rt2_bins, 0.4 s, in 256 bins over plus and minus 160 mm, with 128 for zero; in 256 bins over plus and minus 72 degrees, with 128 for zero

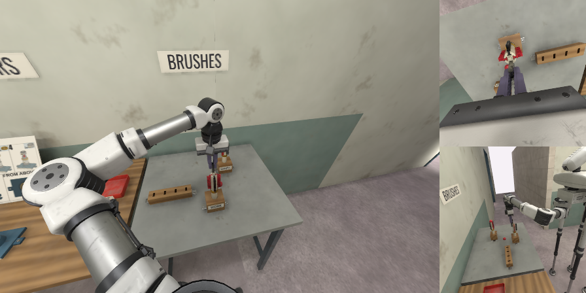R 674 -89 234, 0 1 -100, 1 100 1, 8. Base. Camera 255 -20 630, 79 -19 -59, -23 -97 0

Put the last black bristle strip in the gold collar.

0 128 128 97 128 128 128 239 128 128 128
